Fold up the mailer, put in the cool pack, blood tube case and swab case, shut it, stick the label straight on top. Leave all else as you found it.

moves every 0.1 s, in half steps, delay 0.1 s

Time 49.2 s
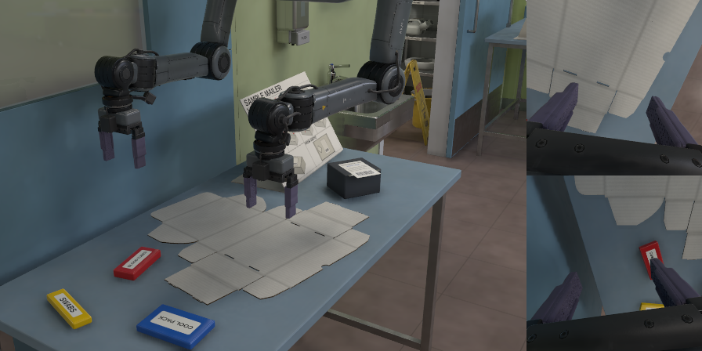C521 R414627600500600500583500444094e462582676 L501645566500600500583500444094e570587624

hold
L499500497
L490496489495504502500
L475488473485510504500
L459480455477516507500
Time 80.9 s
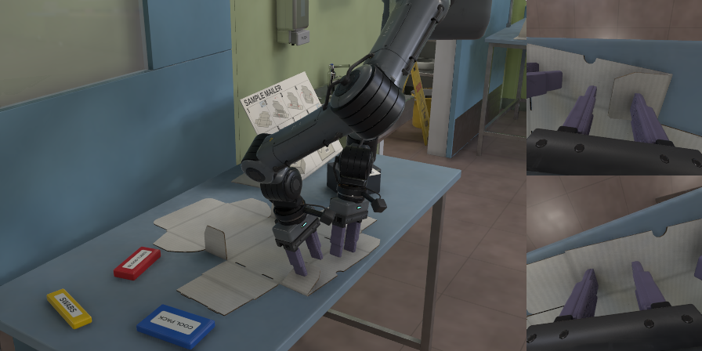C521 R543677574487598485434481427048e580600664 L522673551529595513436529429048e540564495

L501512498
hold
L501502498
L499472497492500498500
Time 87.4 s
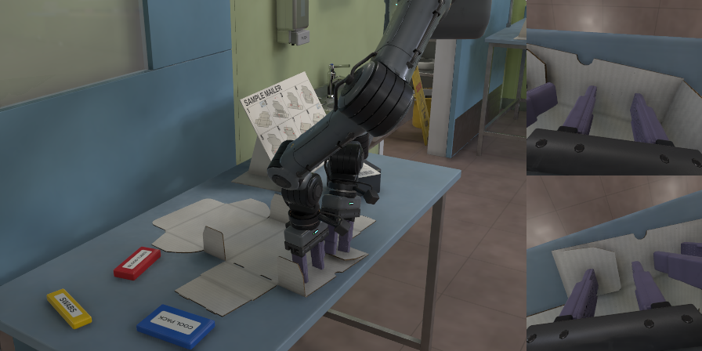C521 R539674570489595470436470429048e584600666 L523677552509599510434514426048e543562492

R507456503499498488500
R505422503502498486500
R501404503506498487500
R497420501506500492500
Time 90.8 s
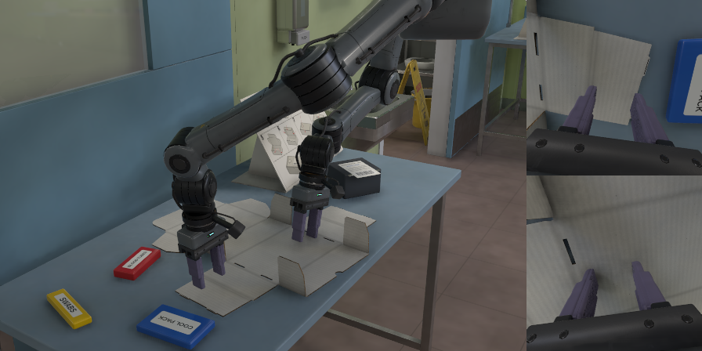C521 R522676592486598485435479427048e578600673 L467669531506600507432510427048e521557508

L490546489
L497516497
L502502496499500502500
hold
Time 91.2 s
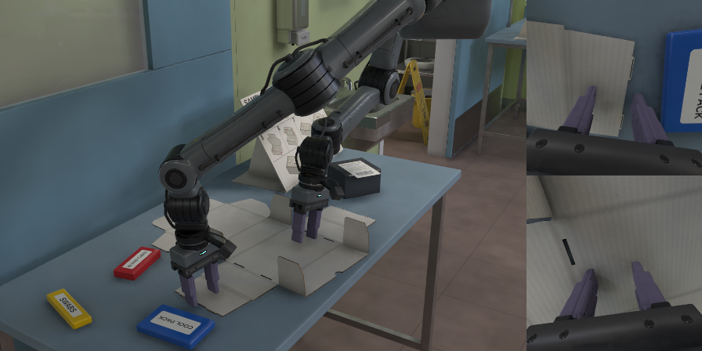C521 R522677592486598485435480427048e578600672 L465676529507600506428509431048e517561518

hold
L501510503
L501516503
L504512506
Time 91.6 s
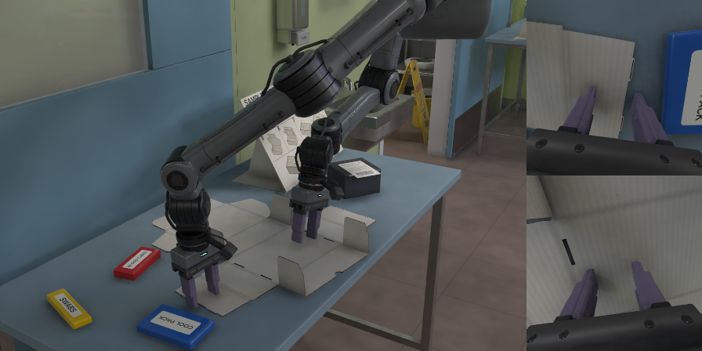C521 R522677592486598486435480427048e578600672 L465678529506600506428509431048e518561518

L506504505
L509504509
L512504512
L512502512
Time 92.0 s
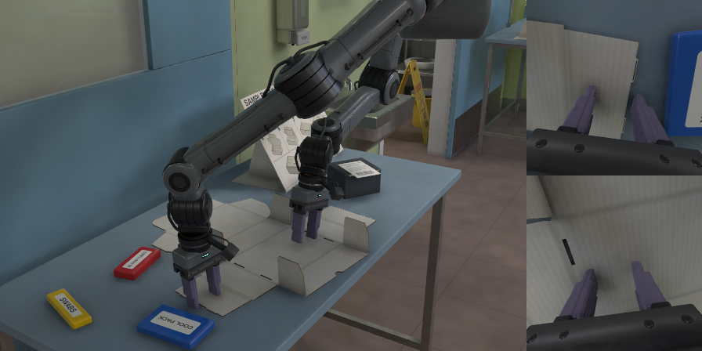C521 R521677592486598486434480427048e578600672 L465678530505600505428508431049e518562518

L511502510504500500500
L507500508512498508500
L507496508519494516500
L506494507519492516500
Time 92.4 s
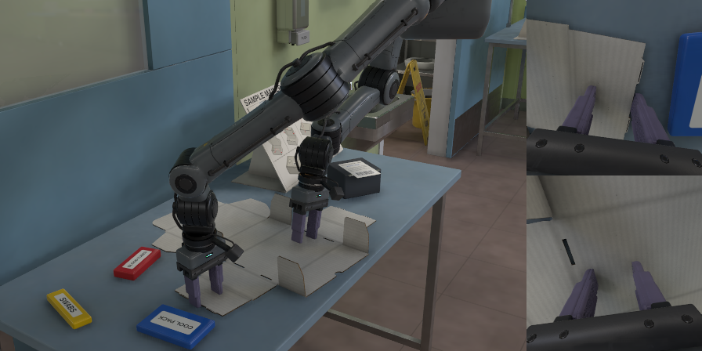C521 R521677592487598486434480427048e578600672 L466678531500599510429508430049e521562513

L506496507515490511500
L505498509513488510500
L505498509513488510500
L505494509511488510500
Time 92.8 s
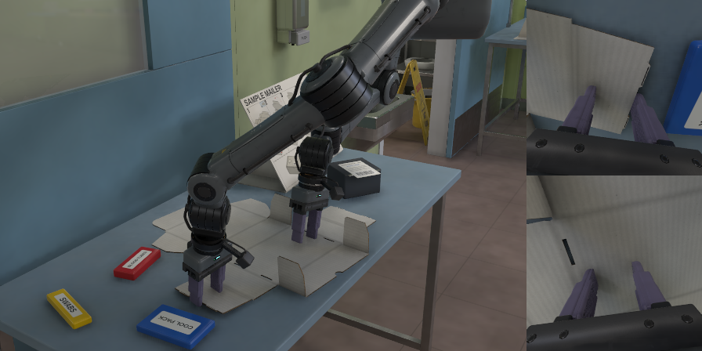C521 R522677592487598486435480427048e578600672 L466677531489597520434508425049e529562503

L506488511510490507500
L508480512508494506500
L511474514509498504500
L513470515520500496500
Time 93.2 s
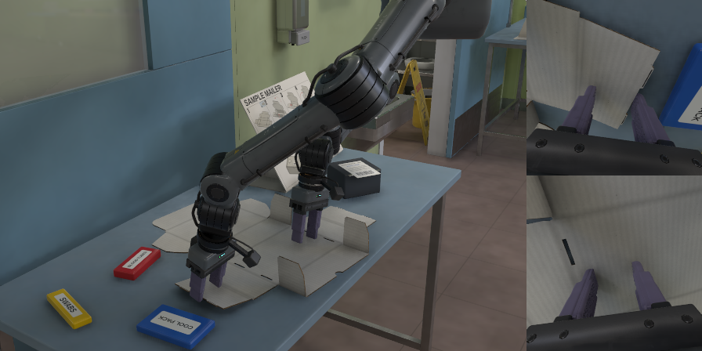C521 R522677592487598486435480427048e578600672 L466673532481595524439507421050e534561497

L516470518526502488500
L519466520519510478500
L525460523506518472500
L531450532496516470500
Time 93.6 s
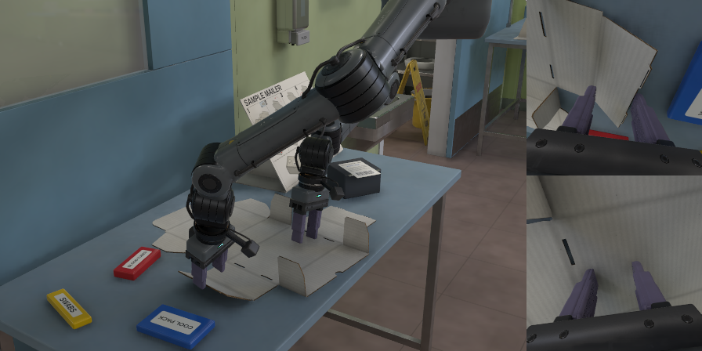C521 R522677592487598486435480427048e578600672 L469665534492593536437523426049e534557495

L535442538489512471500
L541438545482510472500e461472517
L548438553479510473500
L555444558486508483500
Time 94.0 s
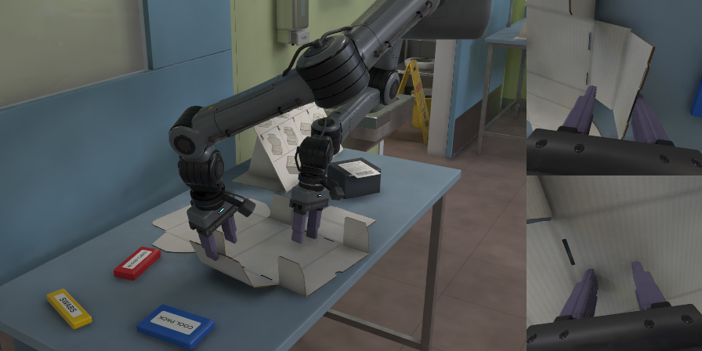C521 R522677592486598486435480427048e578600672 L476653542514596526436529429049e527552498

L558454560
L560468561503502495500
L560478565505500494500
L565488570508500493500
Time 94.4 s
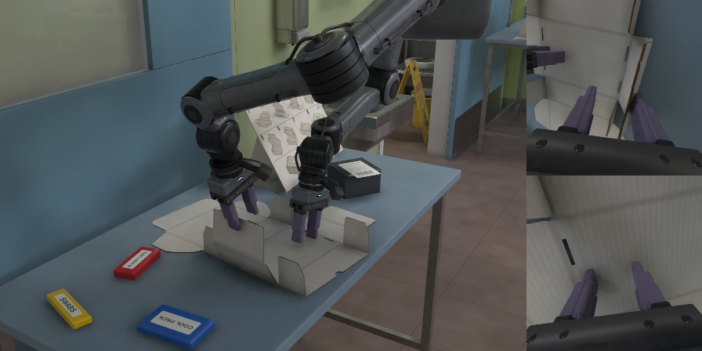C521 R522677592486598486435480427048e578600672 L488644555520595523436531429048e526550497

L560490565507500494500
L535464538497500501500e494482495
L508436510490500508500e482448487
L495452496492500507500e487458490
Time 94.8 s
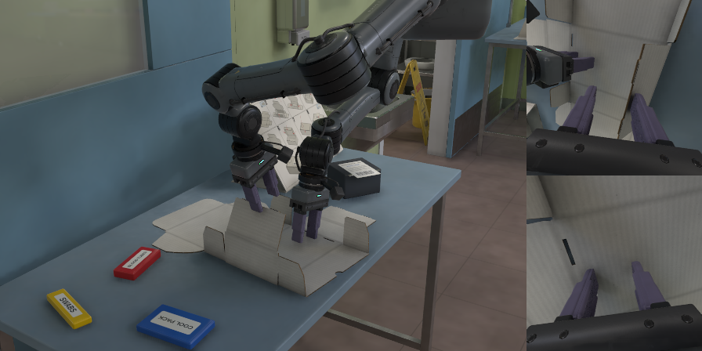C521 R522677592486598485435480427048e578600672 L498637567521595523436531429048e527550496

L500486496
hold
hold
R502492501 L507540510500500500460
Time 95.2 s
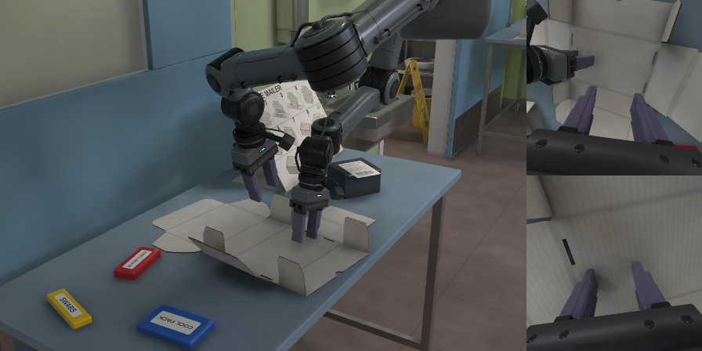C521 R522677592486598486435480427048e578600672 L498633566519596521436528429048e525545495

R506476507 L517582521500500500460
R532472537504500495500 L527598528501500498460
R558480564510500489500 L529596529
R570488577509500491500 L530594531503500499460
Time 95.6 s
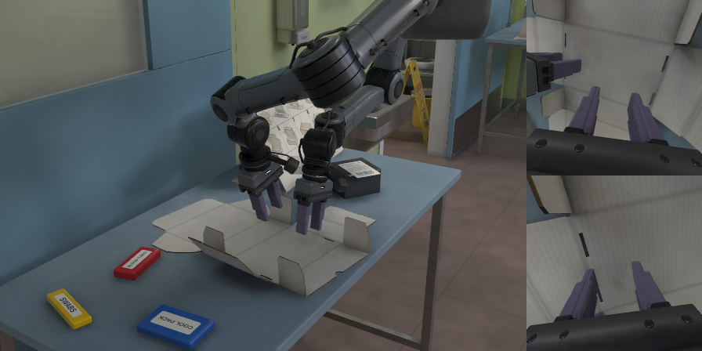C521 R526672597489599488434483427048e582601675 L502650570520596521436529429033e525552499

R571490579506500496500 L531592534
R571490579503500497500 L531590534503500499500e504546539
R570488577503500497500 L530586531e504542539
R570490577503500497500 L518562519502500501500e504530528
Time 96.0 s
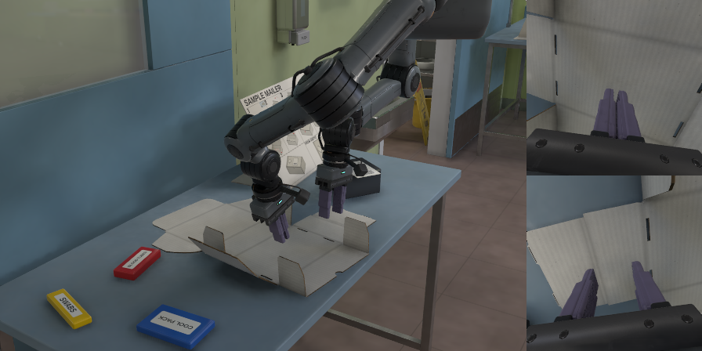C521 R542669614492599491433488426048e596600689 L509670578521595523436531429000e526563508

R567496575503500497500 L504536506
R550528554503492497500e515480558 L496522498
R530558529501486498500 L499518497
R513544515 L501514498
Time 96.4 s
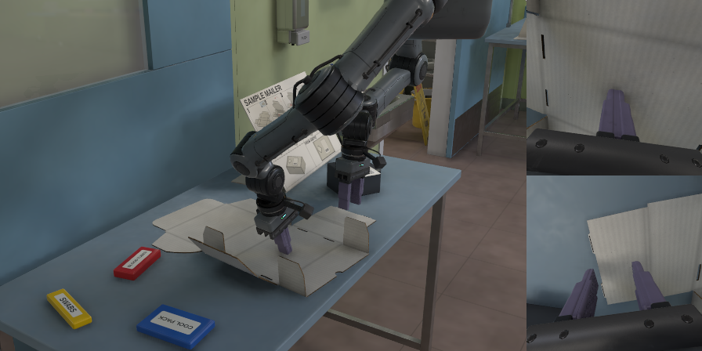C521 R555673628494600493437491423048e605595704 L510678579521595523436531430000e527568512

R506516505
R502502501500498500500
hold
R500500500
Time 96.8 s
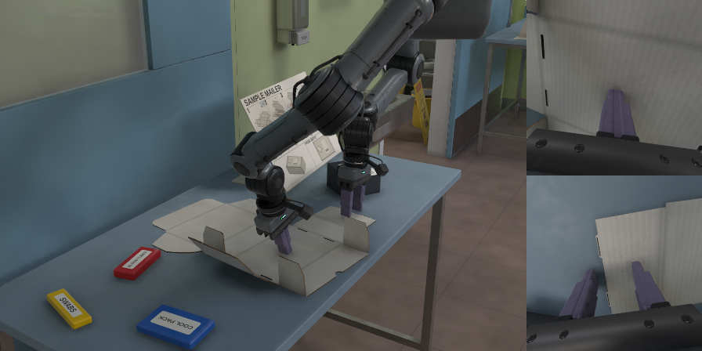C521 R556677629494600493439491422048e603595707 L510678579521595524436531430000e527568512

R499508497
R495514496
R494510495
R494504495
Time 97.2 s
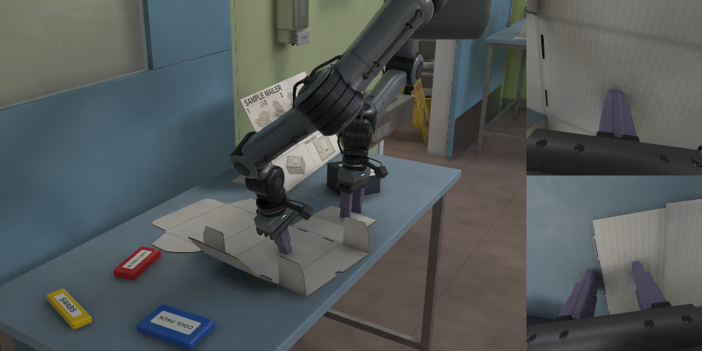C521 R555678628495600493439491421049e602595706 L510678579521595523436531430000e527568512

R491504491
R488504488
R485502484
R485502484497500505500
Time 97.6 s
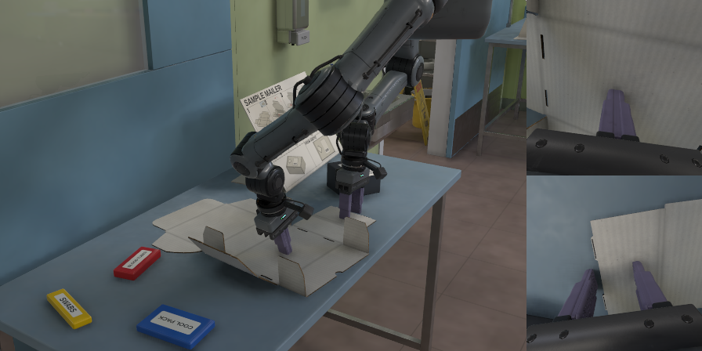C521 R555678628496600495439493421049e602596704 L510678579521595523436531430000e527568512

R491498491507502514500
R490494493512506521500
R491494496510510520500
R493496497509512518500
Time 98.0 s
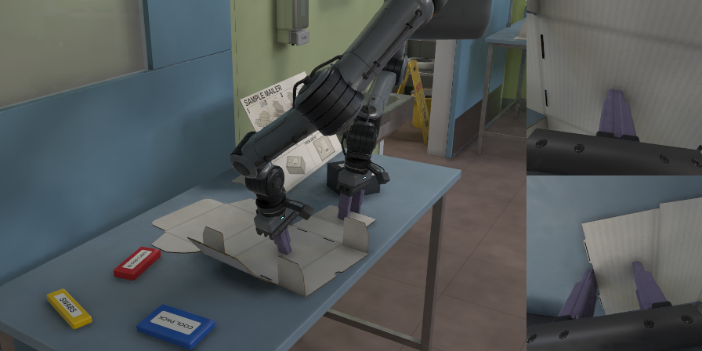C521 R553678626486599502437493423049e592596706 L510678579521595523436531430000e527568512

R493498497509512515500
R493496497508512512500
R493490497508512510500
R491484496507512510500
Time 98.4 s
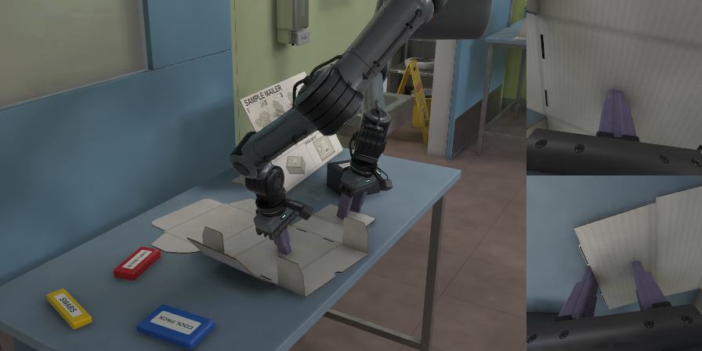C521 R553677627477597511431493428049e578595706 L510678579521595523436531430000e527568512

R490478493505508509500
R489470490502504510500
R487466485493502519500
R485464484485500524500
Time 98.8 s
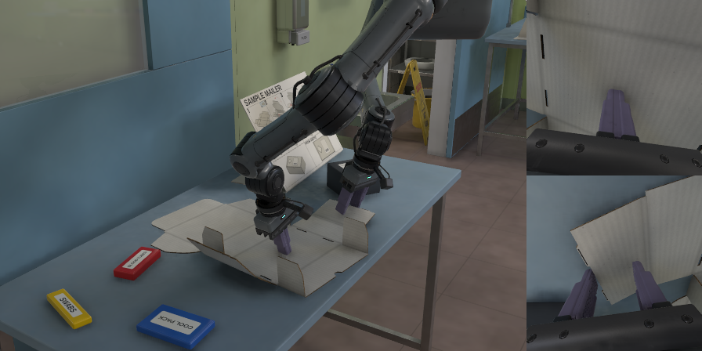C521 R552672626472594516428490431050e570594703 L509678579520595523436531430000e527568512

R484462482477492516500
R484458477472484503500
R481456474474486495500
R479454470476490489500
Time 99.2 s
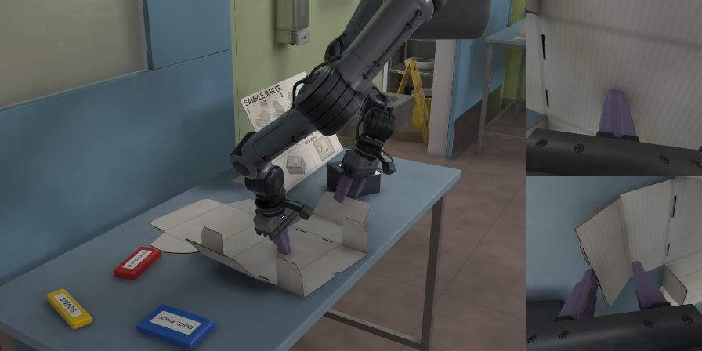C521 R549663622464593498435474429049e558587708 L509678579520595523436531429000e527568512

R477454469480492486500
R475460473484494488500
R473466472487494490500
R472468474488494488500
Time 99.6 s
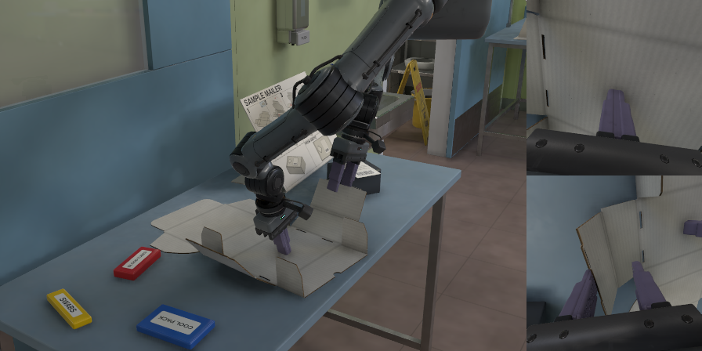C521 R544654616474595484436471429048e583593712 L509678579520595523436531429000e527568512

R470468471489496490500
R458464458
R441462446
R438470438497500503500
